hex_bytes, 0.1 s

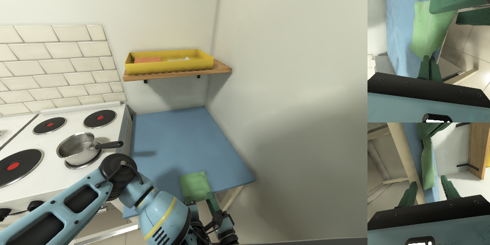R 114 605 197, -30 8 95, -4 -100 7, 56. L 19 588 183, -10 58 81, 14 81 -57, 4. Base. Head -3 40. Camera 1402, 0 64 76, 100 0 0

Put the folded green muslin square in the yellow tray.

7FF80C7FF80080080099A800800800800800800FFF800800800800800
